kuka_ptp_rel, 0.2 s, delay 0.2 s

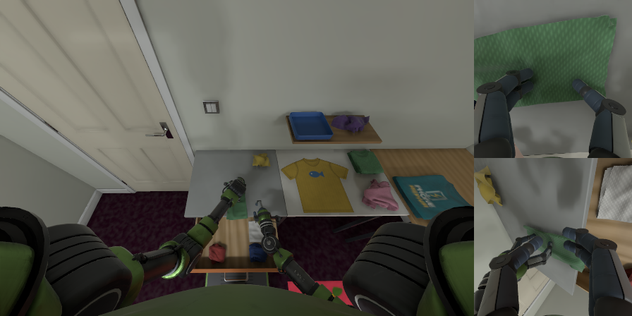R joints -38 -34 103 -103 -31 -62, 372 -111 887, 61 14 -78, -79 -1 -62, 31, tips 0 -25 145, 12 23 146, -12 24 146. L joints -33 6 74 -21 -43 -148, 493 -10 818, 1 1 -100, 98 -19 1, 61, tips 0 40 146, 12 -39 147, -12 -38 146. Torso joints 765. Base. Head 0 55. Camera 104 -1 1760, 57 0 -82, 0 -100 0

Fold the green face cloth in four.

R: GRIP(30.8)
L: PTP_REL {A1 0.12, A2 -0.71, A3 0.83, A4 1.49, A5 0.42, A6 -1.80}
L: GRIP(62.6)
